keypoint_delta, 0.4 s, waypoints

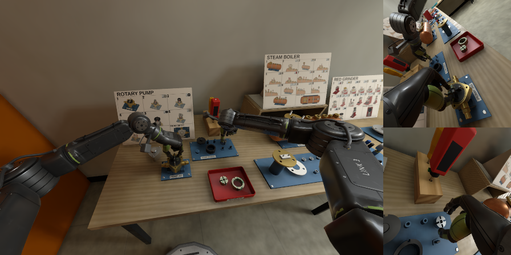R 182 500 509, -1 100 0, 51 0 86, 43, tips 15 18 124, 24 76 125, 6 76 125, -10 40 66, -21 39 60. L -76 466 356, 0 100 0, -97 0 -24, 7, tips 15 -31 124, 15 -62 125, 6 -43 74, -10 -40 66, -22 -39 60. Base. Head -8 40. Camera 561, 0 65 76, 100 0 0

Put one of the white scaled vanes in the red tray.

R500500500498500496502500504t500499500i501500500m500500500r500500500l500500500 L500500500506500502494500499t499495500i500507500m500500500r500500499l500500500 B500500500
